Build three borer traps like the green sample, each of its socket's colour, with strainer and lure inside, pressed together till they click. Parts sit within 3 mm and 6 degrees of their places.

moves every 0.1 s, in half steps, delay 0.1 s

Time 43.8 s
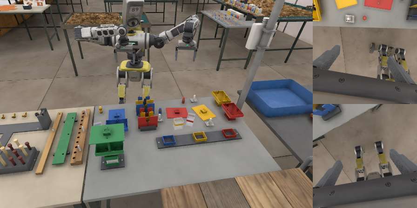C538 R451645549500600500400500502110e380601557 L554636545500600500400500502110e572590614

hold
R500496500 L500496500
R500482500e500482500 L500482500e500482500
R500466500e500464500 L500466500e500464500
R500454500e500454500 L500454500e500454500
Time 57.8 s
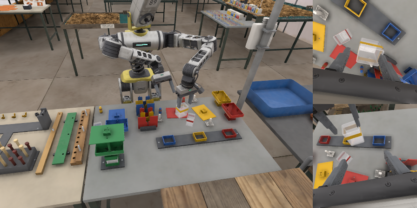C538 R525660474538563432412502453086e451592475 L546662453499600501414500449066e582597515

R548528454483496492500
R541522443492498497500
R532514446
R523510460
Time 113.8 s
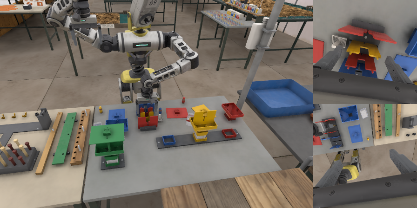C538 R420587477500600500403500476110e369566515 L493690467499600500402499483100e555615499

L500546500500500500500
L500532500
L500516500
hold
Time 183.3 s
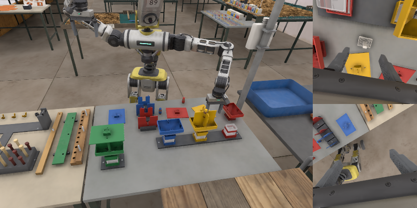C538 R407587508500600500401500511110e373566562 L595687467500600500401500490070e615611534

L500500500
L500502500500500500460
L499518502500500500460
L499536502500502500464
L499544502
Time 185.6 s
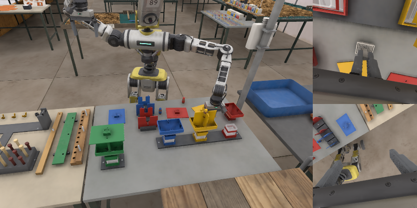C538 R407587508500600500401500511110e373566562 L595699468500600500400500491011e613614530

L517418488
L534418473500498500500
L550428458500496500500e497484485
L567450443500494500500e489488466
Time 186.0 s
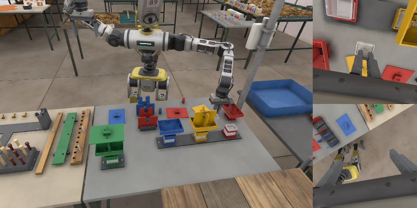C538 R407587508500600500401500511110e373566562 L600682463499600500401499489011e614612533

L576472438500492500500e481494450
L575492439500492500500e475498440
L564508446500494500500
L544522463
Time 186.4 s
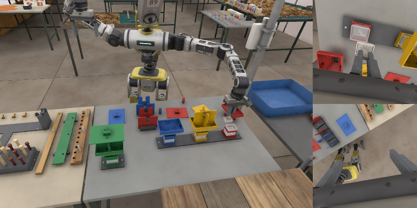C538 R407587508500600500401500511110e373566562 L616677450499600500401499483011e610610523

L523530480
L509520492
L504508498
hold
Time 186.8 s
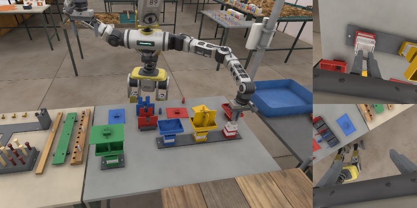C538 R407587508500600500401500511110e373566562 L620681447499600500402499483011e606612516

L500500500
hold
L500504500500498497500
L498508499
L500512500
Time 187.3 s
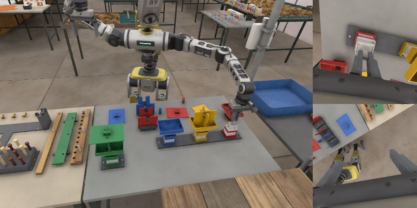C538 R407587508500600500401500511110e373566562 L620682446500600500402500482011e606612516

L500516500
L500524500
L500532500
L500542500
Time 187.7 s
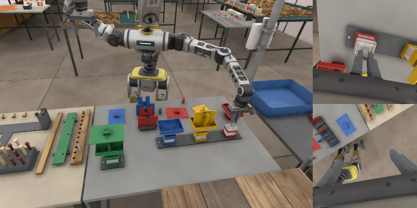C538 R407587508500600500401500511110e373566562 L620686446500600500402500482011e606613515

L500546500
L500544500
L500540500
L500532500
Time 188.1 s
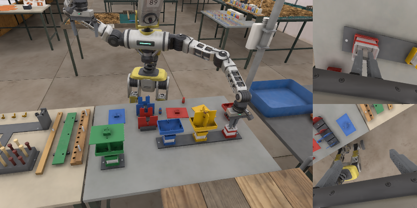C538 R407587508500600500401500511110e373566562 L620696446500600500402500482011e604617513

L498522499
L500510500
hold
hold
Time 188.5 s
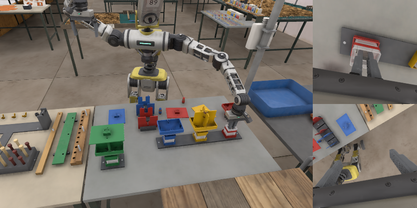C538 R407587508500600500401500511110e373566562 L620699446500600500402500482011e603620512

hold
L500500500500500500508
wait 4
L501498498
hold
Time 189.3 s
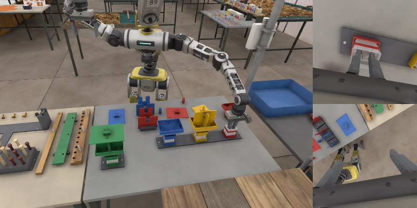C538 R407587508500600500401500511110e373566562 L620699446500600500402500482019e603620512

L500496500
L499494502
L500476500
L500458503
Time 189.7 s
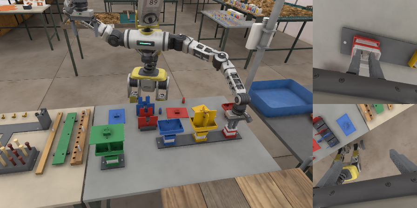C538 R407587508500600500401500511110e373566562 L620699446500600500402500482019e603619512

L506448515
L513446533
L520446553
L525450570
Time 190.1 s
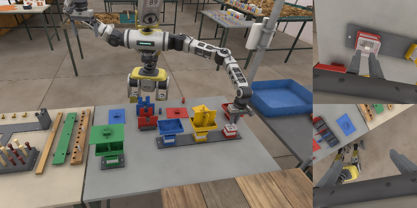C538 R407587508500600500401500511110e373566562 L622688450500600500402500482019e608615518

L529456580500498500500
L529462583
L531466584502498501500
L530464582
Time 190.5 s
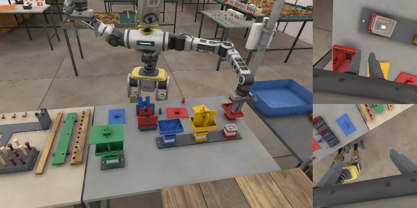C538 R407587508500600500401500511110e373566562 L627678466500600499402500481019e616611537

L527466579e511500577
Re501504498 L525470572e505508569
L520478556500498500500
L513484538
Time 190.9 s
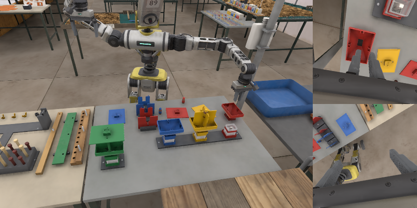C538 R407587508500600500401500511110e373567562 L634671484500600500402500480019e618611554

L508492519
hold
hold
hold
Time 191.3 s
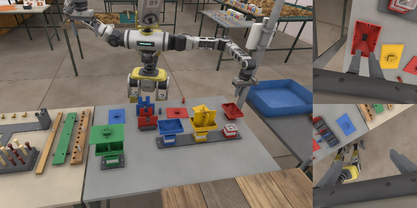C538 R407587508500600500401500511110e373567562 L636669489500600499402500480019e618611559

L499518502502500501540
L499538502502500501540
L499546502502500501540
L499544502500500500540
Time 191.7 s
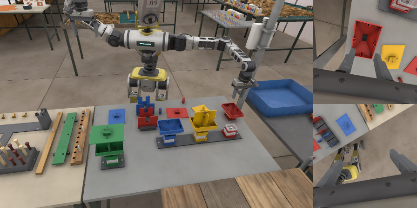C538 R407587508500600500401500511110e373567562 L636673489499600500402500480058e618611558

L499542502500500500540
L499542502
L500542500
L499544502
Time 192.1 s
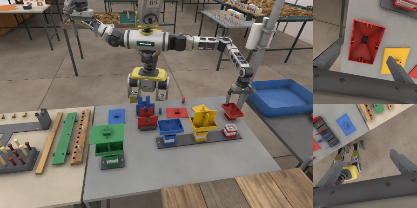C538 R407587508500600500401500511110e373567562 L635682489499600501402499480108e618611557

L499544502
L500542500
L500544500
L500546500
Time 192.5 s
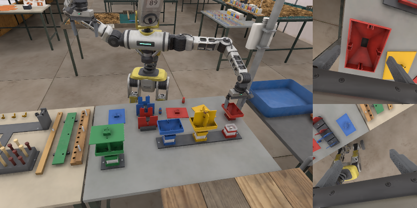C538 R407587508500600500401500511110e373567562 L635692489499600501402499480108e618611554

L500538500
L502526501
L500514500
hold
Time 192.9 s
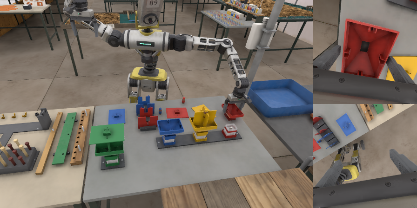C538 R407587508500600500401500511110e373567562 L635700490499600501402499480108e618612550

hold
hold
L500500500498500499460
L500500500498500499460
L500500500500500500460
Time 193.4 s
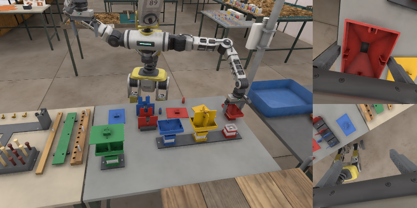C538 R407587508500600500401500511110e373567562 L635701489499600500402500480096e618612550

L500500500500500500490
L500500500500500500490
L500500500500500500490
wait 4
L500476500
L498452499
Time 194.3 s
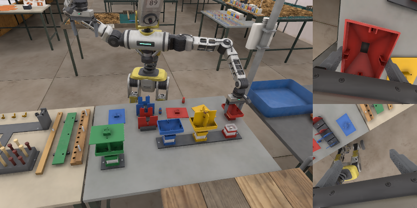C538 R407587508500600500401500511110e373567562 L635700490500600500402500480089e618612550

L496434492498508499500
L493426482498520499500
L489434466501536498500
L484446455501548498500
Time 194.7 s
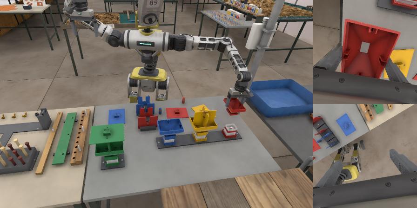C538 R407587508500600500401500511110e373567562 L634686487500600499401500490089e618610555

L482460448500554500500
L482468448500556500500
L480476447500556500500
L480480447500556500500
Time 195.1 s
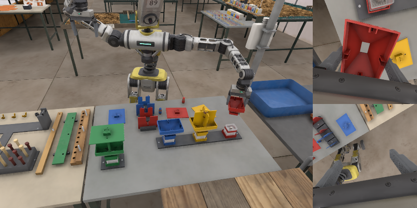C538 R407587508500600500401500511110e373567562 L630677476500600500405500531089e618611547

L480486447500556500500e491494450
Re499496502 L482490448500556500500e488490447
L482494448500556500500
L483494447498556499500
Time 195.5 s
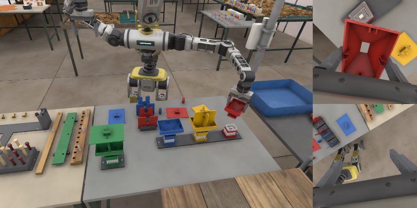C538 R407587508500600500401500511110e373566562 L626675464500600500426500567089e615610536

L482498448498556499500
L482502448500556500500
L482508451500552500500
L484512455498546499500
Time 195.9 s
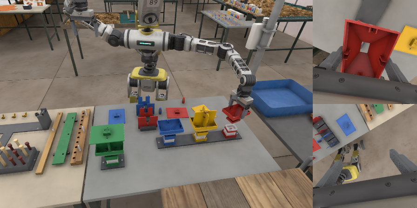C538 R407587508500600500401500511110e373566562 L622675453500600500460500592089e611610525

L489518469498534499500
L493522479500522500500
L497516490500512500500
hold
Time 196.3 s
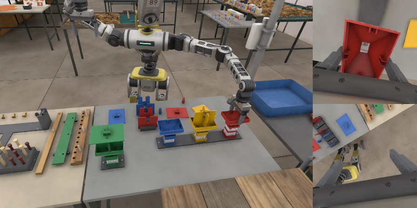C538 R407587508500600500401500511110e373566562 L620679446500600500482500598089e607611517

hold
hold
L502502501
L502506501502500501500
L502510501
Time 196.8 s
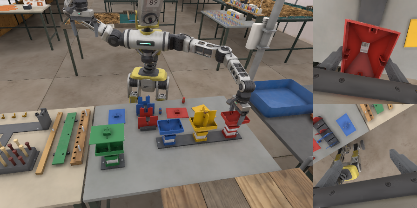C538 R407587508500600500401500511110e373566562 L620679446500600500483500598089e607612517

L500514500
L500518500
L500518500
L500516500
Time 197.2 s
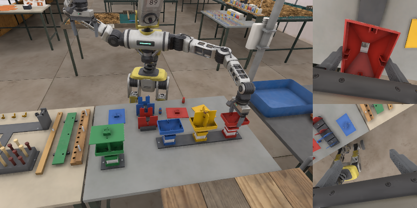C538 R407587508500600500401500511110e373566562 L620682447500600500483500598089e606613516

L500516500
L500522500e498502496
L500528500e497500500
L500536500
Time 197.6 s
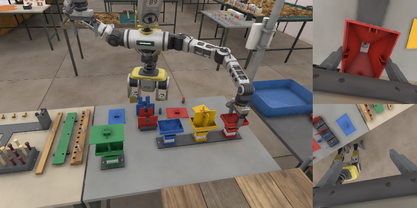C538 R407587509500600500401500511110e373566562 L620684447500600500483500598089e605613515

L500540500
hold
hold
L502530501
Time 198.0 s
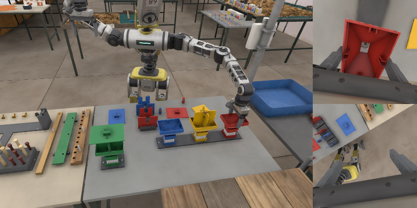C538 R406587509500600499401500511110e373566562 L620684447500600500482500598089e605613514

L500520503
L502508501
L500500500
L499498502
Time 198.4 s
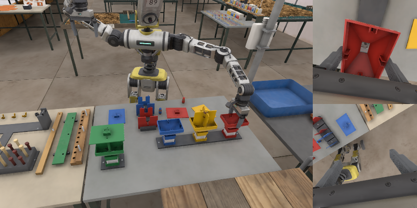C538 R407587508500600500401500511110e373566562 L620684446500600500483500598089e606613515

hold
hold
L500498500
L500498500500500500515
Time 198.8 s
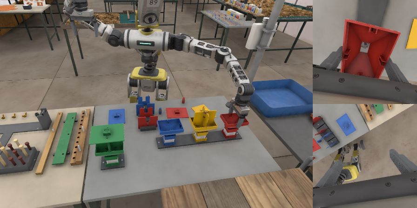C538 R407587508500600500401500511110e373566562 L620684447500600500483500598089e606613516

hold
L500498500
hold
hold
hold
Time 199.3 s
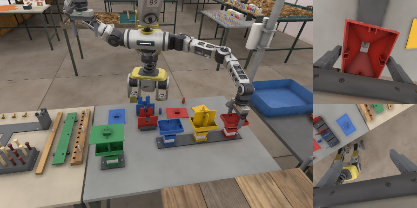C538 R407587508500600500401500511110e373566562 L620683447500600500483500598104e606612516

L500498500
hold
L500494500
L500474500
L496452502
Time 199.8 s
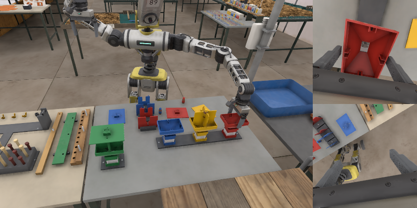C538 R407587508500600500401500511110e373566562 L620682447500600500483500598104e606612516

L479436507
L463428512
L444428517
L427432522
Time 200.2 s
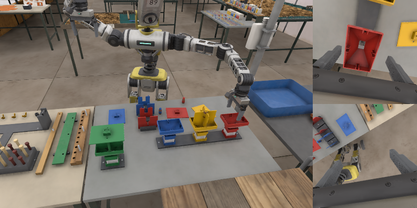C538 R407587508500600500401500511110e373566562 L614668448500600500483500598104e609608520

L419438526
L414444527
L411454527e503484512
L408460527
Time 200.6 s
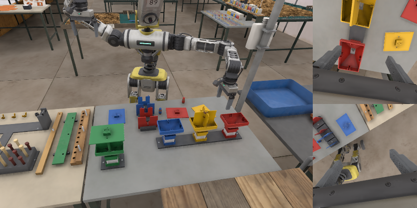C538 R407587508500600500401500511110e373566562 L597654454501600500483501598104e611606525

L404470529
L398482530
L398492530
L400502531
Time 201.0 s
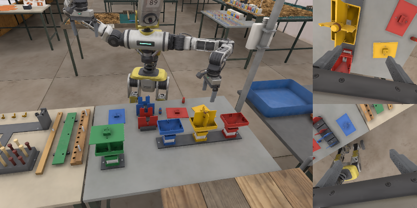C538 R407587508500600500401500511110e373566562 L576649461501600500483500598104e610603524

L400510531
L401520530e480492467
L401528530e477488464
L404530529
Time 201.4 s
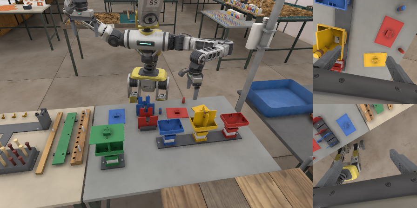C538 R407587508500600500401500511110e373566562 L554652467500600500483500598104e607602518

L406534531
L407536529
L405536528
L405536528
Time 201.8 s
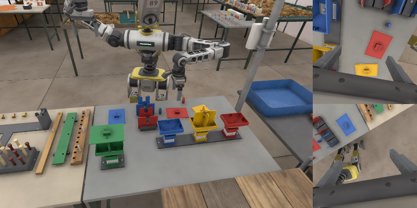C538 R407587508500600500401500511110e373567562 L533659474500600500483500598104e599601507

L405536528
L406536531e433504446
L406536531e422506447
L407536529e418512452
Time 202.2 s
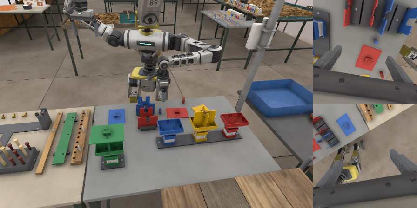C538 R407587508500600500401500511110e373566562 L512667481500600500483500598104e585603495

L411536527e418518459
L419532523e419518468
L435524518
L455516513
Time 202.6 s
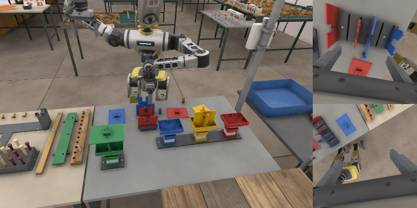C538 R407587508500600500401500511110e373566562 L494674486500600500483500598104e566606486

L477508507
L492504504
hold
hold
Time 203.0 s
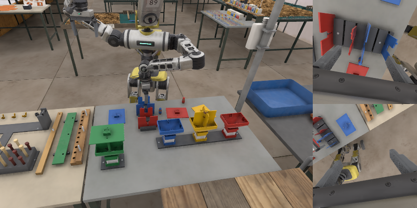C538 R407587508500600500401500511110e373566562 L489676488500600500483500598104e560608484

L501504498499500502460
L501510498499500502460
L502514501500500500460
L502514501500500500460
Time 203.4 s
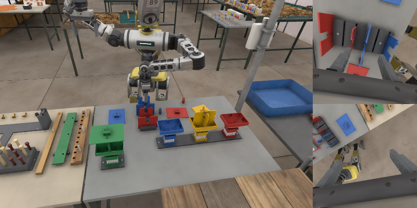C538 R407587508500600500401500511110e373566562 L489678488499600500483500598051e560608484

L500514500500500500471
L500514500
L500514500
L500514500
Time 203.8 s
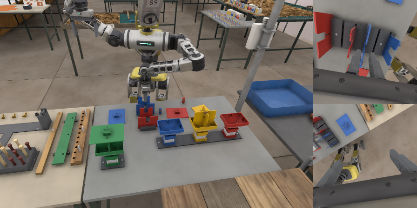C538 R407587508500600500401500511110e373566562 L489681488499600500483500598020e560610484

L500514500
L500516500
L500524500
L500536500
